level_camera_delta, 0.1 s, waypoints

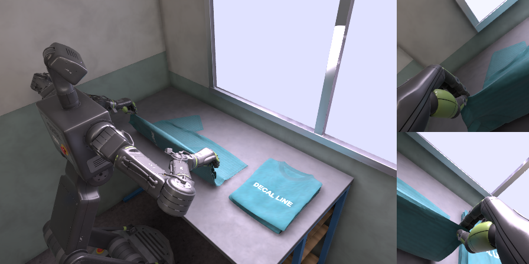R -17 909 970, 30 91 28, 67 -41 62, 0, tips 15 45 121, 16 60 125, 4 57 125, -12 52 122, -28 53 109. L -438 911 1427, 28 92 27, -67 39 -63, 0, tips 14 -51 120, 20 -57 126, 4 -55 125, -12 -50 122, -27 -51 109. Base. Camera 1061, -5 60 80, 100 7 0

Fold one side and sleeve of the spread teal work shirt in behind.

R475534476500500500500t505529483i503478491m500490494r500501500l500501500 L475535477500500501500t506475484i499521490m501511495r500499500l500499500 B500501500
